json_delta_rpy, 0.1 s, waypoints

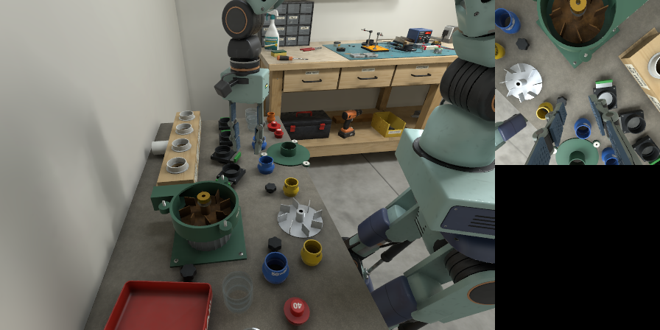R 483 -9 173, -1 0 -100, 99 -10 0, 44. Base. Camera 356 551 505, 18 -80 -57, -98 -21 -2

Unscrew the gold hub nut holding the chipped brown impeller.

{"arm": {"position": {"x": 29.1, "y": 73.6, "z": 1.3}, "rotation": {"roll": 0.3, "pitch": -0.2, "yaw": -28.6}}, "base": {"forward": -0.3, "left": 0.3, "turn_left": 0.0}}
